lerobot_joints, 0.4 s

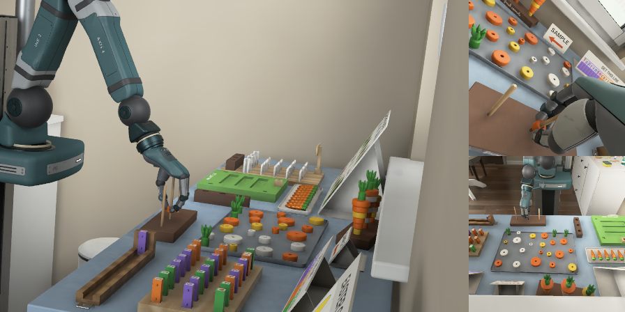R joints 16 13 136 -7 0, 488 -104 57, 0 0 -100, 96 -26 0, 10, tips 15 34 124, 24 59 125, 6 58 125. Torso joints 487. Base. Camera 1016 -1806 515, -22 96 -18, 97 24 10
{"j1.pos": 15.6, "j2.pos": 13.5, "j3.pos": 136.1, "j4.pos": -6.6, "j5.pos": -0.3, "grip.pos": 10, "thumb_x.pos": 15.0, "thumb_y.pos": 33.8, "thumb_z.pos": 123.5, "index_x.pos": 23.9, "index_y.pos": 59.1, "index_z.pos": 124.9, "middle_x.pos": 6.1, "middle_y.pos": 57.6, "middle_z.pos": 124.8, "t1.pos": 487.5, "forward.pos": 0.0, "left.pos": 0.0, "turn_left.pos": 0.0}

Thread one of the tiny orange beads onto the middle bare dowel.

{"j1.pos": 15.6, "j2.pos": 11.7, "j3.pos": 135.9, "j4.pos": -4.5, "j5.pos": -0.3, "grip.pos": 27, "thumb_x.pos": 15.4, "thumb_y.pos": 23.2, "thumb_z.pos": 123.9, "index_x.pos": 24.2, "index_y.pos": 70.1, "index_z.pos": 125.2, "middle_x.pos": 6.1, "middle_y.pos": 70.0, "middle_z.pos": 125.1, "t1.pos": 487.5, "forward.pos": 0.0, "left.pos": 0.0, "turn_left.pos": 0.0}
